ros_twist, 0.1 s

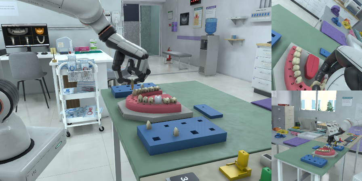R 469 183 104, 0 0 -100, 97 23 0, 0, tips 24 51 154, 26 80 156, 9 64 89, -14 61 80, -31 59 72. Base. Camera 571 -543 301, -12 95 -28, 99 12 -2

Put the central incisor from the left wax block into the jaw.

twist: {linear: {x: 0.001, y: 0.006, z: -0.013}, angular: {x: 0.00, y: 0.00, z: 0.00}}
gripper: {position: 0.000}
thumb: {thumb_x: 0.000, thumb_y: -0.010, thumb_z: 0.001}
index: {index_x: 0.000, index_y: 0.000, index_z: 0.000}
middle: {middle_x: 0.000, middle_y: -0.010, middle_z: 0.011}
ring: {ring_x: 0.002, ring_y: -0.003, ring_z: 0.017}
little: {little_x: 0.000, little_y: 0.000, little_z: 0.000}
cmd_vel: {linear: {x: 0.000, y: 0.000}, angular: {z: 0.00}}
